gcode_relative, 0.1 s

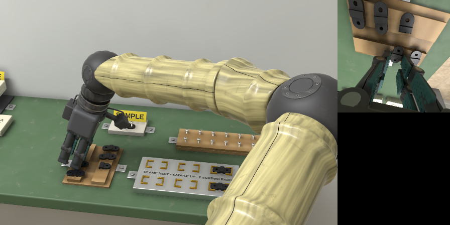R 743 205 839, -8 36 -93, -98 -20 1, 23. Camera -6 -358 1533, 77 34 -54, 41 -91 0

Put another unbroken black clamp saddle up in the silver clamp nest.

G91 G1 X0.6 Y-0.3 Z0.2 A0.0 B0.0 C0.0 S11.7
